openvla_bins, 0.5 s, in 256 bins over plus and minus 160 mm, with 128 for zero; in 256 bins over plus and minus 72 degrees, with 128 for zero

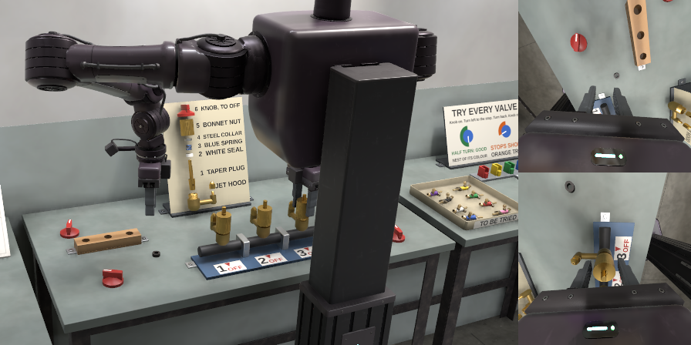R 112 87 1798, -6 92 40, 53 37 -76, 48. L -251 79 1646, -6 92 40, -6 -40 91, 32. Base. Camera 896, 6 -92 -40

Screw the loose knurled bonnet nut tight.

128 129 128 135 32 86 111 128 128 128 128 128 128 74 128 128 128
